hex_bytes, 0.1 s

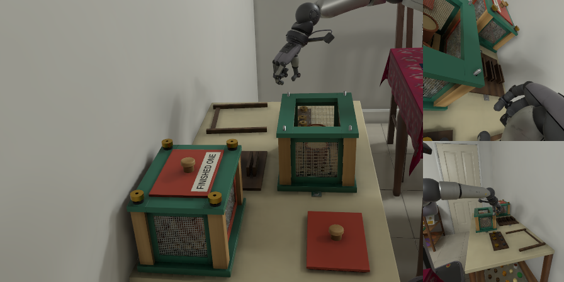R 177 494 1344, 0 100 -1, -81 0 -59, 21, tips 13 16 91, 14 62 91, 5 37 61, -8 34 54. Base. Camera 661, -4 44 90, 100 9 0

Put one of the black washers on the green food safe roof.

7F47F99347FD8017E0C20800800800800800800800800800800800800800800800
